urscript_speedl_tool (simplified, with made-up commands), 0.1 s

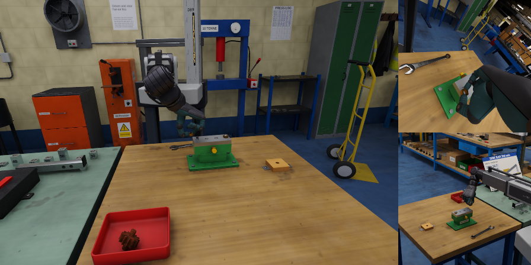R -34 281 698, 0 100 -1, 81 1 58, 0, tips 17 34 104, 19 62 104, 7 32 73, -8 29 66, -17 31 58. Base. Camera 394, -1 36 93, 100 2 0

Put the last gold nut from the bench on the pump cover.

speedl(in_tool([-0.023, 0.065, -0.002, -0.02, 0.03, -0.71]), a=5)
rq_move(253)
set_thumb([0.000, 0.000, 0.000])
set_index([0.000, 0.000, 0.000])
set_middle([0.000, 0.000, 0.000])
set_ring([0.000, 0.000, 0.000])
set_little([0.000, 0.000, 0.000])
set_base([0.000, 0.000, 0.00])
